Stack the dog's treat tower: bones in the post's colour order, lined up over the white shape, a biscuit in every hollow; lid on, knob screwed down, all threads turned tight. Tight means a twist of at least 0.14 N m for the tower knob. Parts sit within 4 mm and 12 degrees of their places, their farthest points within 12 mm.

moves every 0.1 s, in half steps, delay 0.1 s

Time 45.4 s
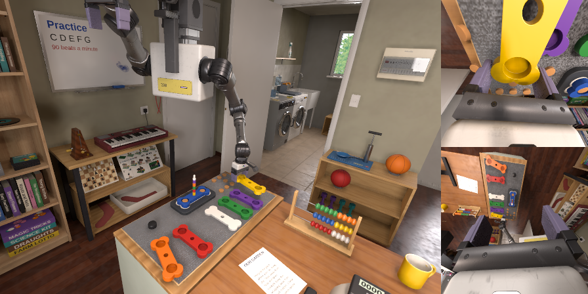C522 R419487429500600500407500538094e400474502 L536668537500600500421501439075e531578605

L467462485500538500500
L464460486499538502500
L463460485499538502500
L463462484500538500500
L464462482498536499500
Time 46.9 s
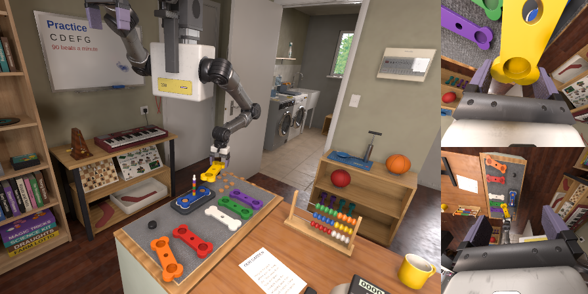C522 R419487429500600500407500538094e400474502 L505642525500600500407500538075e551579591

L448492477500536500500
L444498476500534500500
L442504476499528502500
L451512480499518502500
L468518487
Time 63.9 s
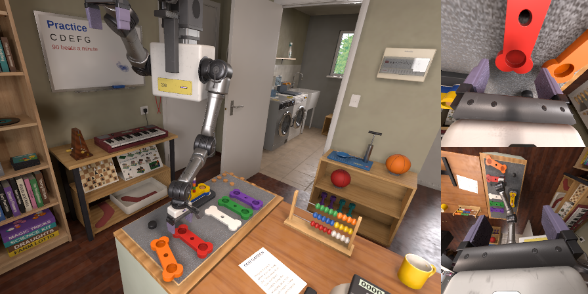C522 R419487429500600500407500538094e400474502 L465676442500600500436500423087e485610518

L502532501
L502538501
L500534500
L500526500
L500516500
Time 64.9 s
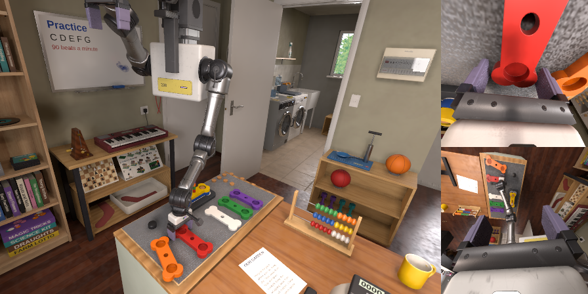C522 R419487429500600500407500538094e400474502 L465686442500600500436500423087e485609516

hold
hold
hold
L500498500
L501480504
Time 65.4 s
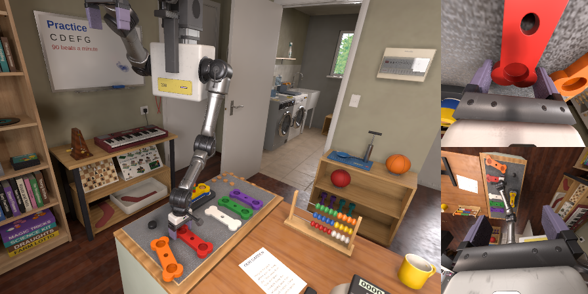C522 R419487429500600500407500538094e400474502 L465686442500600500436500423075e485609516

L501460511501502498500
L507442529501508498500
L512434545500516500500
L516436554500526500500
L513444551500534500500
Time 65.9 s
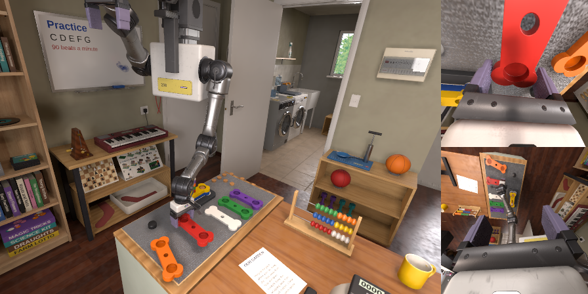C522 R419487429500600500407500538094e400474502 L467673449500600500430500428075e487612525

L512450547500538500500e544506545
L514454545501538498500
L514454545501538498500
L512454547500538500500
L511456549502538501500
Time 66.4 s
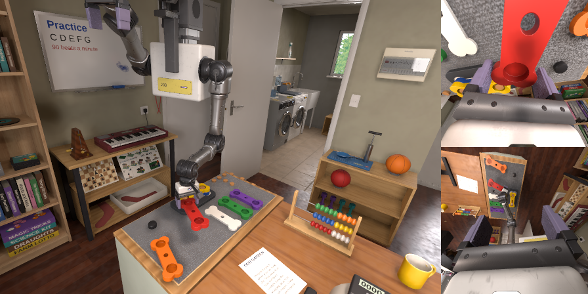C522 R419487429500600500407500538094e399473502 L471659461500600499410500456075e498613537

L514458547500538500500
L514458547500540500500
L513458549500538500500
L513460551500538500500
L514462554500538500500
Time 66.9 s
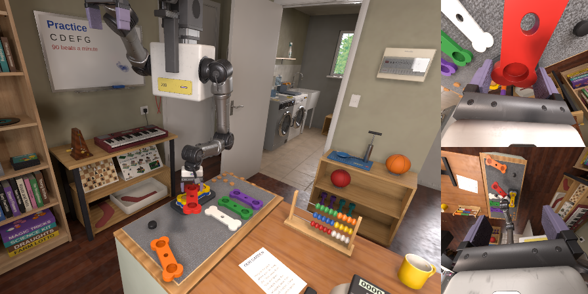C522 R419487429500600500407500538094e399473502 L474648474500600499401500490075e510613546

L516466554500538500500
L516468554502538499500
L513472558502538501500
L515476560500538500500
L516482563500538500500
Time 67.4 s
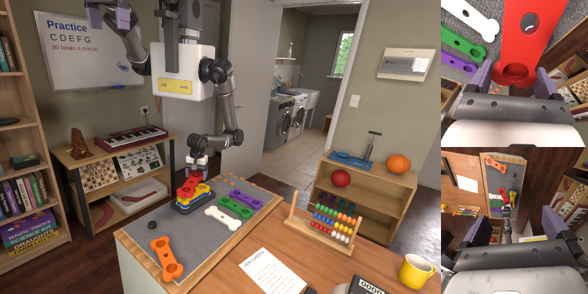C522 R419487429500600500407500538094e399473502 L478640489500600500403500525075e524609553

L518488561500538500500
L518498563500538500500
L517506567500536500500
L518514569500532500500
L518518569500526500500
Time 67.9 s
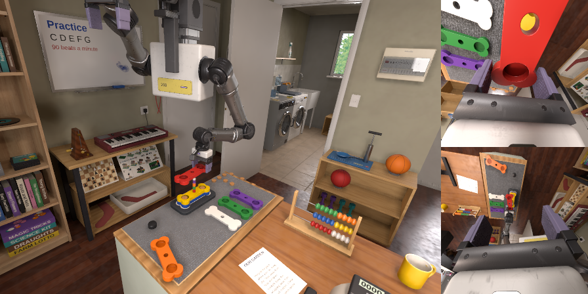C522 R419487429500600500407500538094e399473502 L484639508500600500419500558075e543599564

L514522554500516500500
L509522534
L505514514500502500500
hold
L498500499
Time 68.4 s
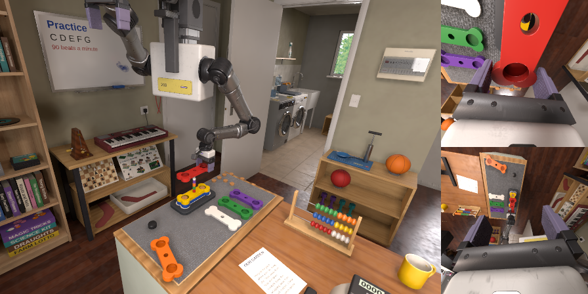C522 R419487429500600500407500538094e399473502 L486643516500600500424500564075e548594569

hold
L500502500
L501514498499498502500
L499526498
L498530499500498500500
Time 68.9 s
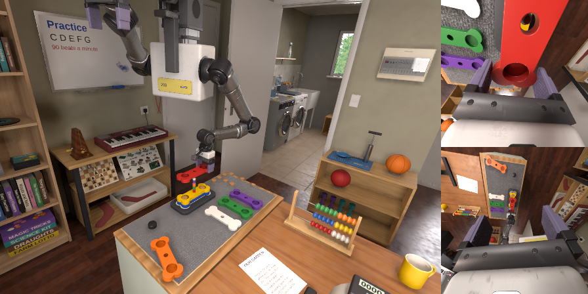C522 R419487429500600500407500538094e399473502 L486645516499600500423500564075e548594569

L498524499
L498522499
L500522500
L500532500
L500546500
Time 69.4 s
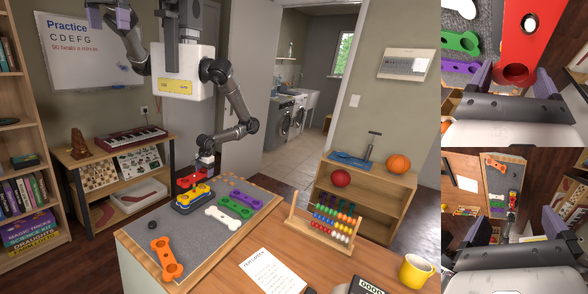C522 R419487429500600500407500538094e399473502 L486652516500600500423500563075e547595569

L500560500
L500566500
L500560500
L501548498
L501532498
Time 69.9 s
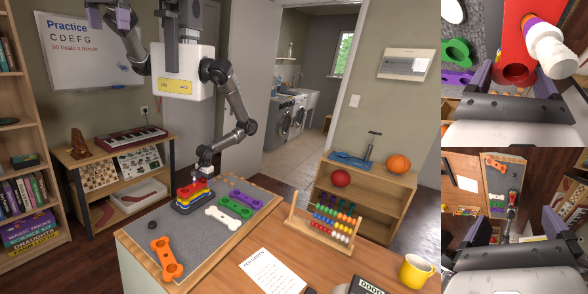C522 R419487429500600500407500538094e399473502 L486667516500600500423500563075e544597568

L500520500
hold
L500502500
hold
hold
L500502500498500499510
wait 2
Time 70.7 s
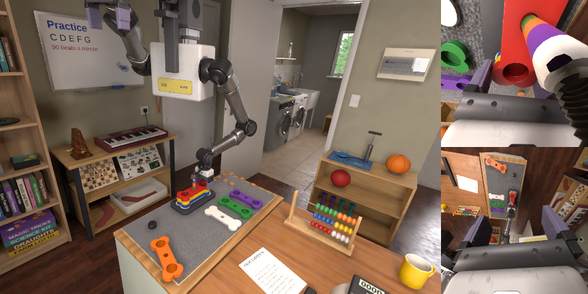C522 R419487429500600500407500538094e399473502 L486671516500600500423500563075e543598567

hold
hold
hold
L500490500
L500472500
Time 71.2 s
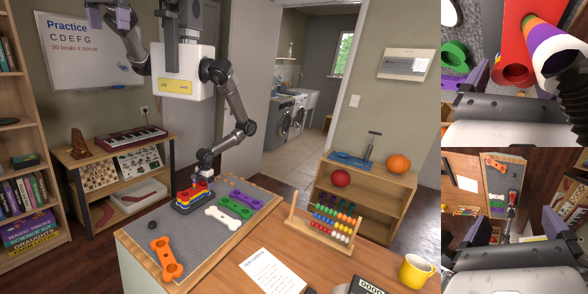C522 R419487429500600500407500538094e399473502 L486671516500600500423500563085e543598568

L504456507500502500460
L507448521500506500460
L513458535500514500460
L516480548500522500500
L521502558502530501500
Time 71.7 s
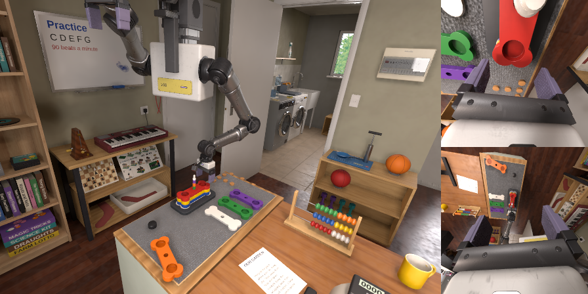C522 R419487429500600500407500538094e399473502 L488661521500600499427500569083e548594570

L523518567500534500460
L524528569501536498468
L522534570500536500500
L522536564500536500500
L524536565500536500500
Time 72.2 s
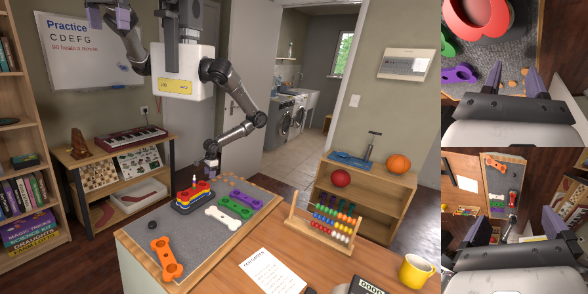C522 R419487429500600500407500538094e399473502 L494667538500600500452500588042e558585573

L520538562500534500500
L519538557500530500500
L515536544500522500500
L510532530502512501500
L506522516
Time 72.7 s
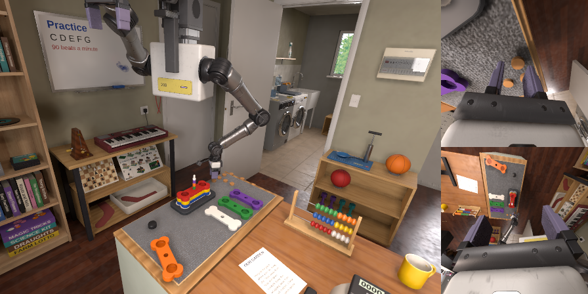C522 R419487429500600500407500538094e399473502 L499676552500600500476500597037e562582573

L502510507
hold
hold
hold
L500518500
L498534499498500499500
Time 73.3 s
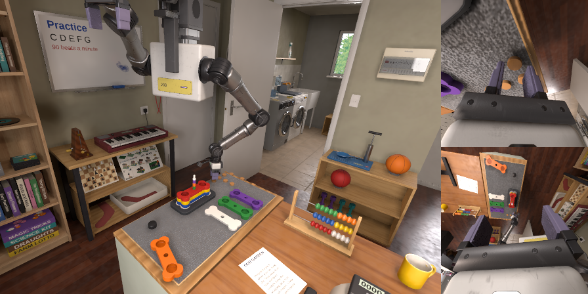C522 R419487429500600500407500538094e399473502 L500680554500600500477500597037e561583573

L498534499
L500522500
hold
hold
L500500500
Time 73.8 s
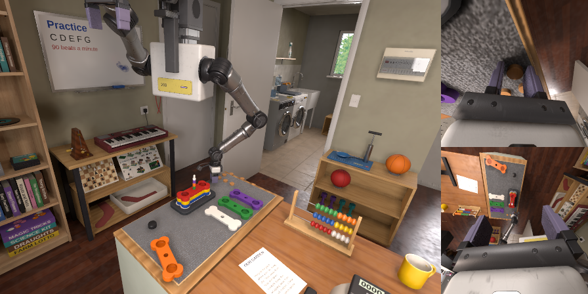C522 R419487429500600500407500538094e399473502 L500685554500600500477500597037e558585573

L500500500500500500491
hold
L500500500
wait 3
L501492498
L499474496
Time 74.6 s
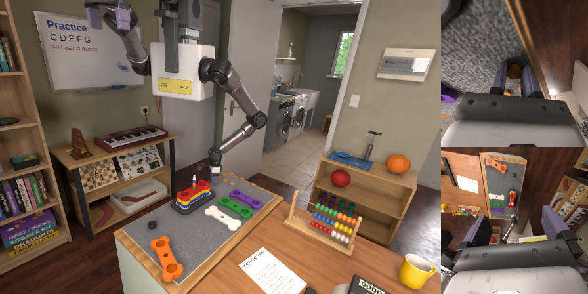C522 R419487429500600500407500538094e399473502 L500685554500600499477500597028e558585573

L493456481
L486444461
L479438440
L474436430
L469440423
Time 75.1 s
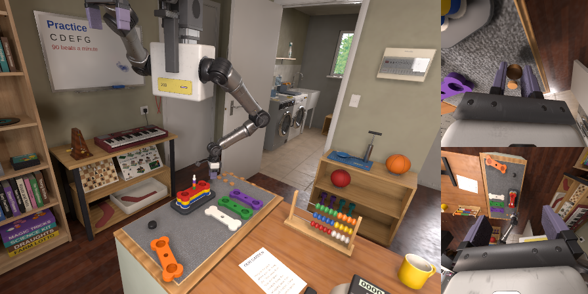C522 R419487429500600500407500538094e399473502 L497673546500600499477500597028e562583570

L469446417
L469460410
L467480408
L467500416
L474516430
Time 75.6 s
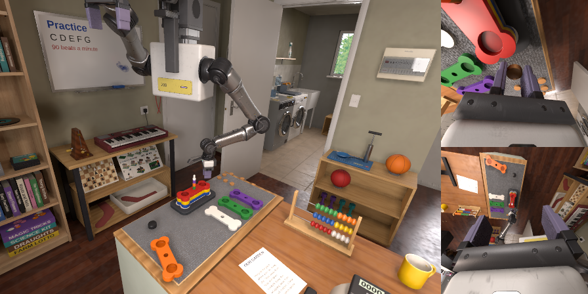C522 R419487429500600500407500538094e399473502 L488661524500600500477500597028e559590558

L484524454
L492526477
L497520495
hold
hold
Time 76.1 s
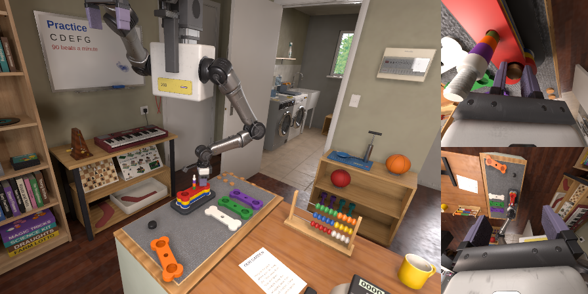C522 R419487429500600500407500538094e399473502 L484667514500600500477500597028e553596551

hold
L500500500500500500509
hold
hold
hold
hold
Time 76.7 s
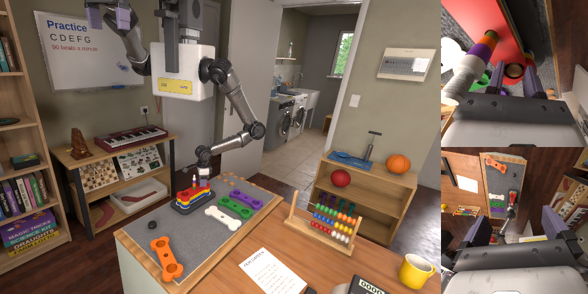C522 R419487429500600500407500538094e399473502 L484667514500600500477500597037e553596551

hold
L509488511
L520478524500502500500
L536480543500508500500
L548488559500514500500
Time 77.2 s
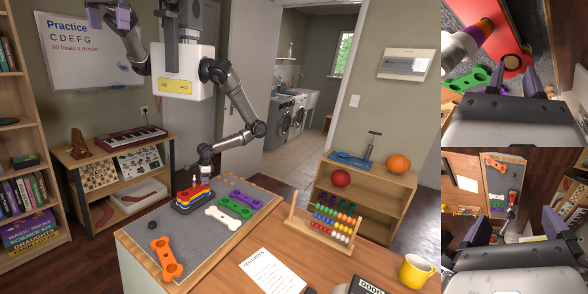C522 R419487429500600500407500538094e399473502 L487664517500600500478500598037e555594552

L557500572500518500500
L561514579500522500500
L561524579500524500500
L561530579501526498500
L562534577501526498500
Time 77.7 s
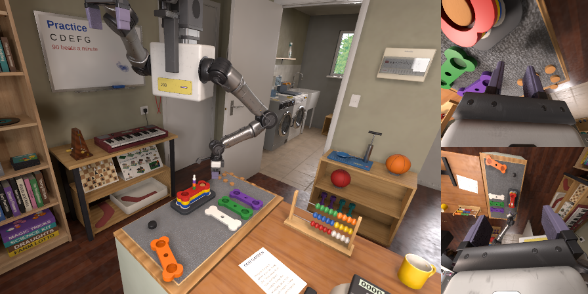C522 R419487429500600500407500538094e399473502 L502666536500600499497501600037e569581557

L558538574500524500500
L554538567502520501500
L544536558502516501500
L531530540500510500500
L518524524
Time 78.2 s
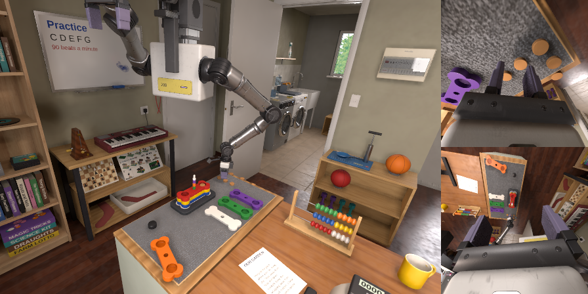C522 R419487429500600500407500538094e399473502 L516676553500600500515500599037e574573560

L508514508
hold
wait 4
L499500498
hold
hold
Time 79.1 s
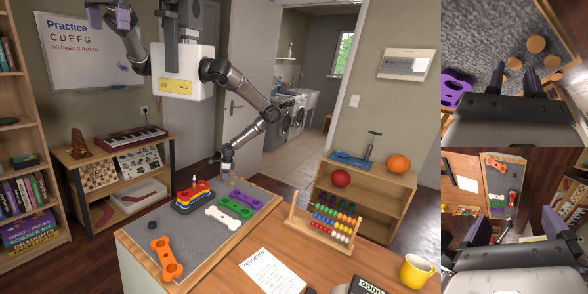C522 R419487429500600500407500538094e399473502 L518678555500600500516500599037e574573562

hold
L499518502
L499534502
L499532502
L501522502
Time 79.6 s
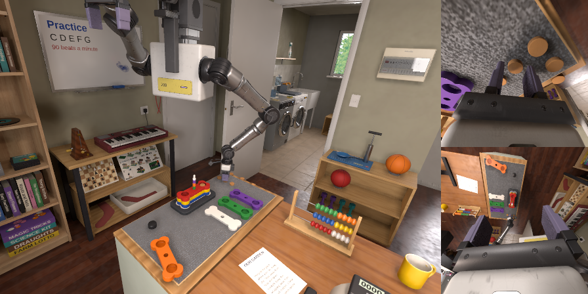C522 R419487429500600500407500538094e399473502 L518682555500600500516500599037e572575562

L500512500
hold
hold
L502498501500500500490
hold
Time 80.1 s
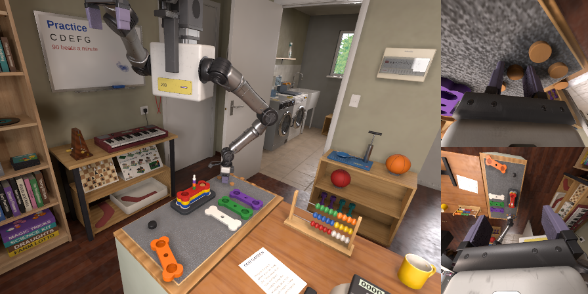C522 R419487429500600500407500538094e399473502 L518685555500600500516500599037e571577562

L500500500
hold
hold
hold
L500498500
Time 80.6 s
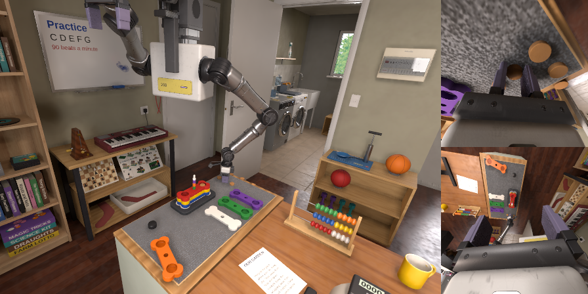C522 R419487429500600500407500538094e399473502 L518685555500600500516500599028e571577562

L496486499
L489472495
L467466483
L445466468
L421468457500498500500
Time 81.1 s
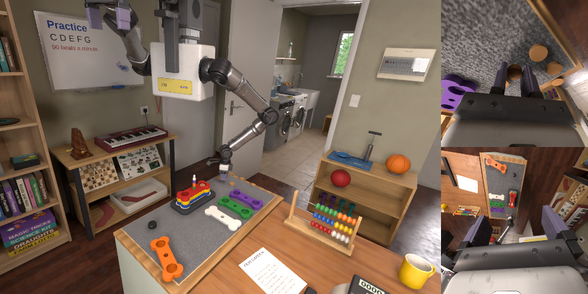C522 R419487429500600500407500538094e399473502 L513679553500600500516500599027e572576562

L411468453500496500500
L406470451500496500500e449552503
L404472449500496500500
L404474451500494500500
L404474449500494500500
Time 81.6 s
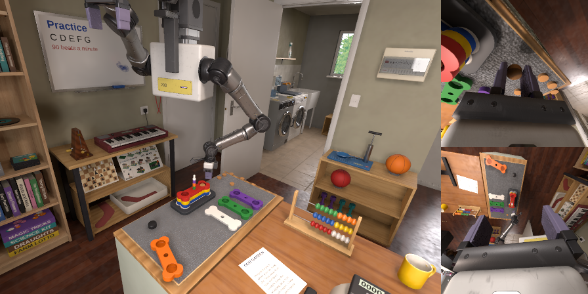C522 R419487429500600500407500538094e400473502 L489671541500600500513500599027e561587561

L405474447500496500500
L408474443500496500500
L414474437500496500500
L421474433500494500500
L436474424
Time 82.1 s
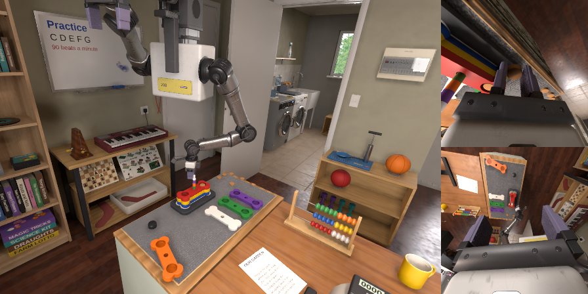C522 R419487429500600500407500538094e400473502 L463664524500600500508500600027e538604554

L453476421500496500500
L480480416500496500500
L501484415500496500500
L523490411500496500500
L534500408
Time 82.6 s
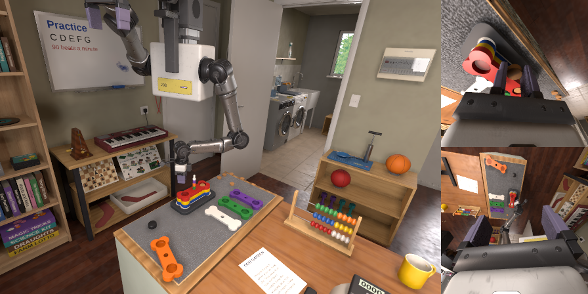C522 R419487429500600500407500538094e400473502 L458659502500600500504500600027e530609541

L535518420500498500500
L524532442
L512538470
L503532488
L500518500
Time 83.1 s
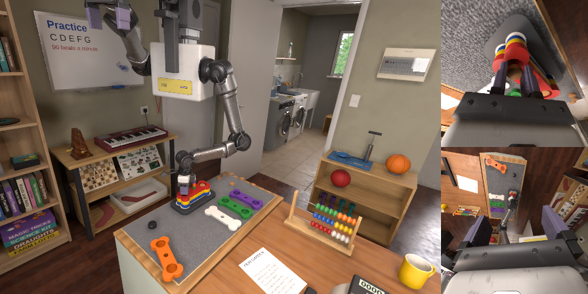C522 R419487429500600500407500538094e400473502 L464665489500600501503499600027e531608533

hold
hold
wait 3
L499502502
hold
L499500502
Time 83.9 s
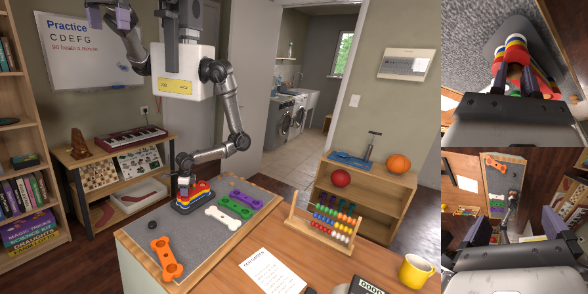C522 R419487429500600500407500538094e400473502 L464667489500600500504500600027e531608533

hold
hold
L500500500500500500510
hold
hold
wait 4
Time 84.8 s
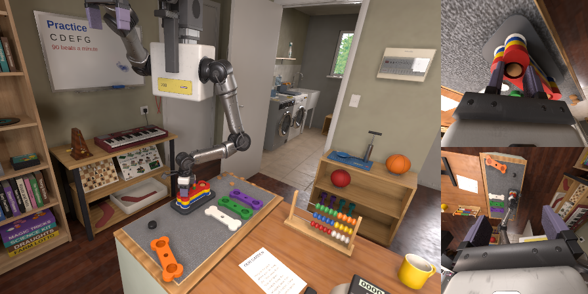C522 R419487429500600500407500538094e400473502 L464667490500600500504500600037e531608533

hold
L493486488
L490472476
L501466465499502502500
L523472461500506500540
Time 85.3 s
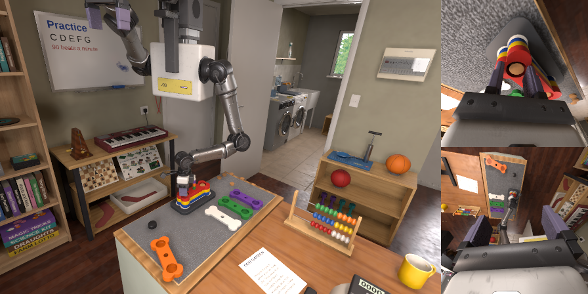C522 R419487429500600500407500538094e400473502 L462663486500600500504500600037e530608530

L556490464500514500540e539482480
L580506466500520500540e562472486
L599518480500524500540
L606520486498526499536
L608522493500528500500
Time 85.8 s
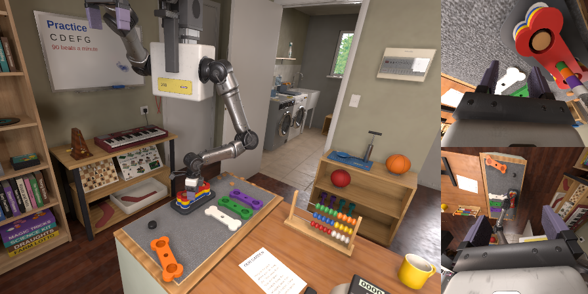C522 R419487429500600500407500538094e399473502 L478662478500600500517500599060e542603526

L609524495500528500500
L607522496500528500500
L606522500500528500500e564446501
L606522500500528500500
L605524502500526500500
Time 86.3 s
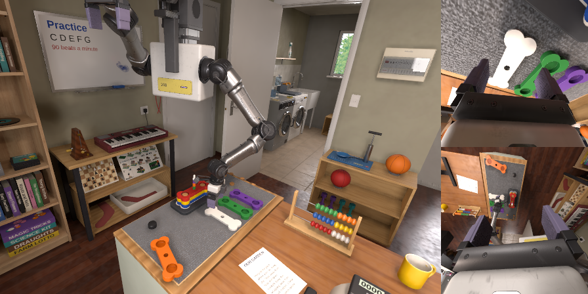C522 R419487429500600500407500538094e399473502 L506668477500600500541500591087e562588525

L608524501500526500500
L608522501500526500500
L599520502500522500500
L587518501500516500500
L564514501
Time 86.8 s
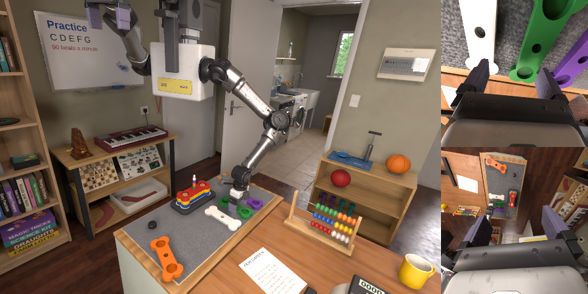C522 R419487429500600500407500538094e399473502 L533674476499600500561500579087e574574523

L542508499
L520504501
hold
hold
hold
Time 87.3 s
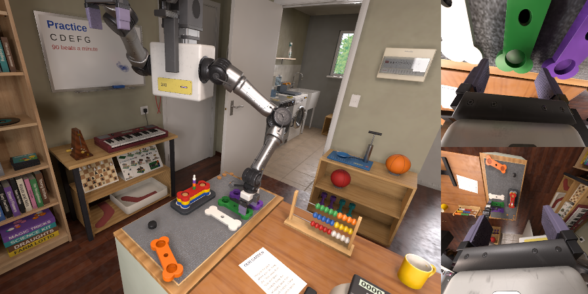C522 R419487429500600500407500538094e399473502 L544676477499600500564500577087e577571522

hold
hold
L498502499
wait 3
L500516500
L500532500501502498500
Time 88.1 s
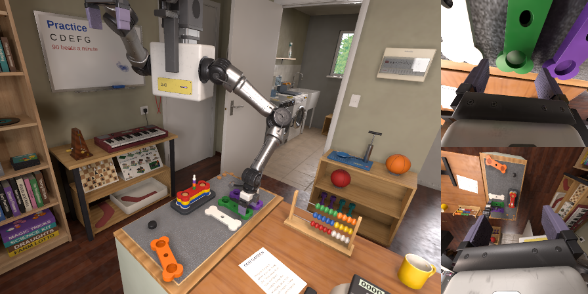C522 R419487429500600500407500538094e399473502 L543677476499600500564500577087e577571522

L499538502
L500534500e481530509
L502524499
L500516500
hold
